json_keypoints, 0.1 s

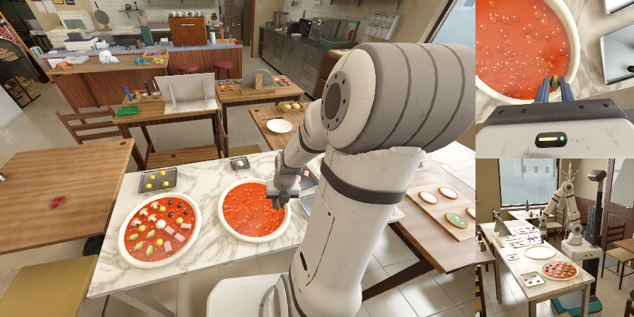R 385 -47 937, 0 -1 -100, -7 -100 1, 21. Base. Camera 7 143 1535, 74 -7 -67, -9 -100 0
{"arm": {"points": [384.5, -45.3, 1056.9, 386.5, -26.4, 936.7, 383.5, -67.1, 937.2]}, "base": [0.0, 0.0, 0.000]}

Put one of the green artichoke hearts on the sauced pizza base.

{"arm": {"points": [360.9, 8.2, 1052.7, 362.5, 27.6, 932.6, 359.5, -12.5, 932.9]}, "base": [0.1, 0.0, -0.001]}
